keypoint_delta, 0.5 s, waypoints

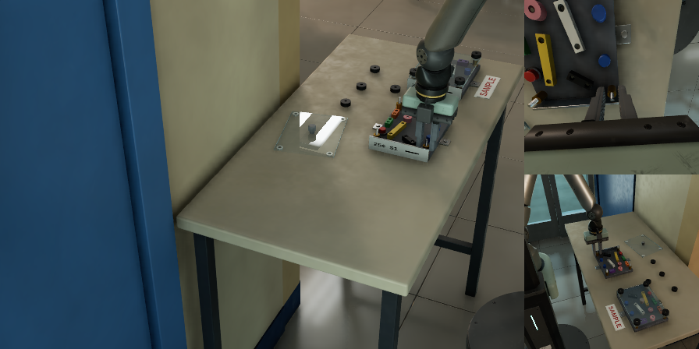R 338 1011 1580, 0 100 0, 89 0 -45, 19. Camera 1849, -1 57 82, 100 3 0

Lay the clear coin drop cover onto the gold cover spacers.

R434436529486499483511499518
